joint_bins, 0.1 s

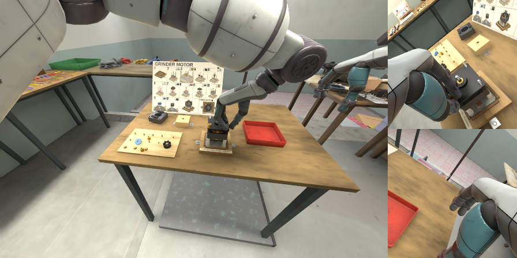R joints -13 105 64 108 83 -71 37, 727 -450 219, -1 0 -100, 100 -5 -1, 90, tips 22 3 153, 34 113 155, 9 113 154. L joints 157 4 -112 96 108 -105 160, 659 -93 141, 0 0 -100, -19 -98 0, 0, tips 21 -47 153, 34 -67 154, 9 -65 154. Torso joints 276. Base. Head 4 38. Camera 265 6 418, 79 6 -61, 7 -100 0

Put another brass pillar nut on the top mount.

128 128 128 127 128 128 128 193 128 128 128 128 128 128 128 128 128 126 137 134 142 105 137 98 0 128 128 128 128 128 128 128 128 128 128 128 128 128 128 128
